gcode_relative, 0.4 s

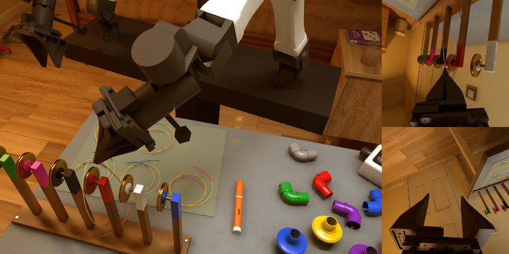R 307 -325 884, 68 16 -72, 14 93 34, 75. L 605 104 1001, 70 -56 -44, 52 83 -21, 0. Camera 844 380 1399, -65 -31 -70, -44 90 0

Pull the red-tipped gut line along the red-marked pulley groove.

T2 G91 G1 X0.0 Y0.0 Z0.0 A0.0 B0.0 C0.0 S0.2
